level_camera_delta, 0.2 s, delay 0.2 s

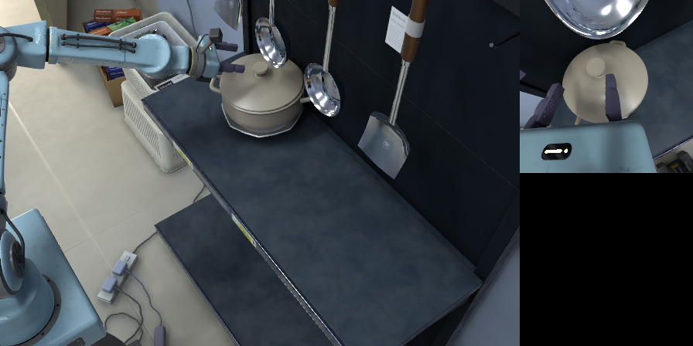R -62 911 1015, 91 35 21, 23 -2 -97, 67. Camera 1114, -1 79 61, 100 1 0

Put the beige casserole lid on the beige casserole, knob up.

R440472491500501500504
